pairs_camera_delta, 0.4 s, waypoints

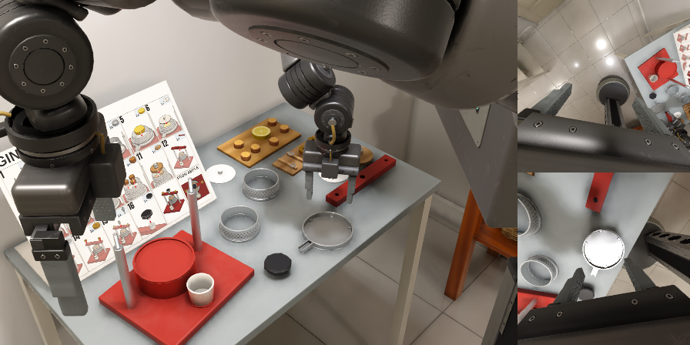R 148 46 1238, 3 79 61, 98 10 -17, 72. L -157 74 550, 3 79 61, 1 -61 79, 110. Base. Camera 909, -2 -79 -61

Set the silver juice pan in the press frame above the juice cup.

R: position x=+3 y=+39 z=+33 rotation rx=+0.2 ry=+4.5 rz=+3.3 | L: position x=+0 y=+1 z=+0 | base forward=+0 left=+0 turn_left=+0.0
